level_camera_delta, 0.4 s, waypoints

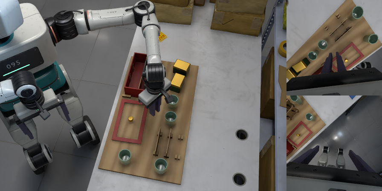R -363 1012 533, 0 100 0, -87 0 -50, 128. L 14 1145 668, -1 100 0, -72 0 -70, 16. Base. Camera 1272, -2 84 54, 100 3 0

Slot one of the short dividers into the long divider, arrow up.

R500499500500500500500 L514518433499570500500 B500500500
